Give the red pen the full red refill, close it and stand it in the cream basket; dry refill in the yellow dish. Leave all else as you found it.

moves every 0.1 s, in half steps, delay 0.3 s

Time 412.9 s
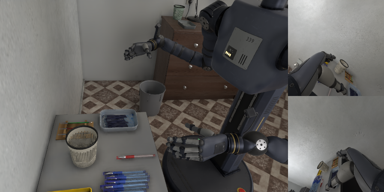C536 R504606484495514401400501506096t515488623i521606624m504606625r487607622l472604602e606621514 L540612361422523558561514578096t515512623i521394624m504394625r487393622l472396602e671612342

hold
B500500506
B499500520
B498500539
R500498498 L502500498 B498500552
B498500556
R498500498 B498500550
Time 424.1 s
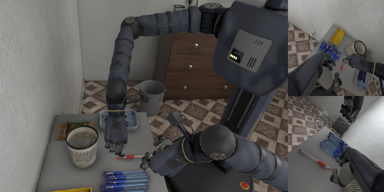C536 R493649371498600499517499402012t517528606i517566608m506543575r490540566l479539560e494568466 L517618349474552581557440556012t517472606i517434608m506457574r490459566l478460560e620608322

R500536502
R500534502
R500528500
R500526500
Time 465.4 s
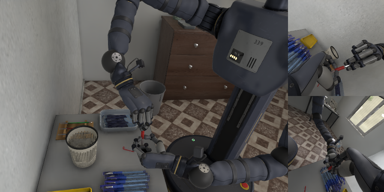C536 R510615369511598483579481441000t515539625i525553626m506552626r490542559l478540554e496530454 L510627369452492587588492547000t518466606i519445608m506456564r490458558l479459552e632630355

R505498497492416513500
R502498498494442509500
R502498498497470506500e508510479
R502500498500490502500
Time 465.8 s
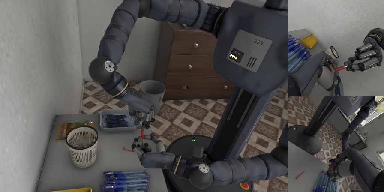C536 R509615369511598484598492516000t515539625i525553626m506552625r490542559l478540554e499539439 L510627369452492587588492547000t518465606i519445608m506456564r490458558l479459552e632629356

hold
hold
hold
hold
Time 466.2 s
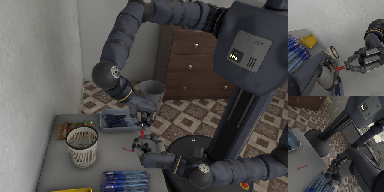C536 R510615369511598484590497543000t515540625i525553626m506551625r490542559l478540554e501541433 L510627369452492587588492547000t518465606i519445608m506456564r490458558l479459552e632630356

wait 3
Rt501507498i499497499m500498499
Rt501500499i499502499m500504499r500500502l500500502
Rt500494500i500508500m500509500l500500503
Rt500491500i500509500m500510500r500497504l500500503
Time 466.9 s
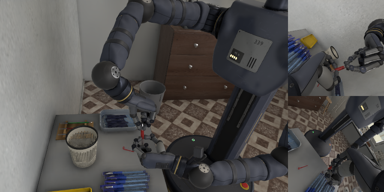C536 R510615369511598484590497542000t515540625i525554626m506551625r490542559l478540554e501541433 L510627369452492587588492547000t518465606i519445608m506456564r490458558l479459552e632630356

Ri500507500m500510501r500498504l500500503
Ri499503500m500504500
hold
Rr500501502l501499502
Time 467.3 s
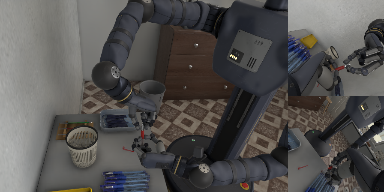C536 R510615369511598484590497542013t515533625i524562626m506560625r490540563l478540557e501541433 L510627369452492587588492547000t518465606i519445608m506456564r490458558l479459552e632630356

R502500500500514498500
R502500500503536494500l500499501
R500498502508564489500
R498500502509588485500e474490572
R500500502511602484500
